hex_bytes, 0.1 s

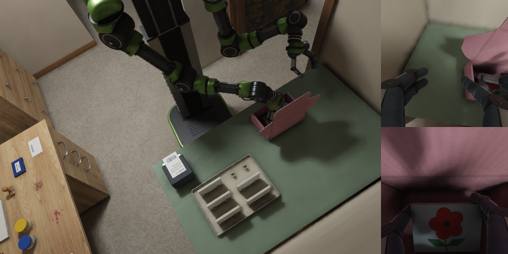R 209 1302 640, 26 85 -46, -83 -5 -56, 109, tips 0 -64 147, 12 57 150, -12 69 147. L 338 1161 824, 43 64 -64, -83 0 -56, 60, tips 0 39 145, 12 -38 146, -12 -38 146. Base. Camera 2189, -17 88 44, 98 19 0

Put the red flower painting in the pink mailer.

7F48008338008008003FB800800800800800800800800800800800800800800800868800800800800800800800800800800800800
